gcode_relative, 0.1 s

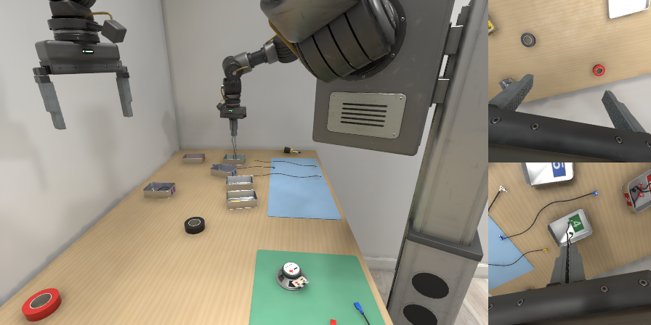R 654 -240 143, 0 0 -100, 97 23 0, 2. L 448 427 354, 0 0 -100, 0 100 0, 110. Base. Camera -38 641 433, 55 -75 -36, -81 -58 -3

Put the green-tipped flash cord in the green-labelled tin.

T1 G91 G1 X0.1 Y-0.1 Z-11.4 A0.0 B0.1 C-7.4 S4.2
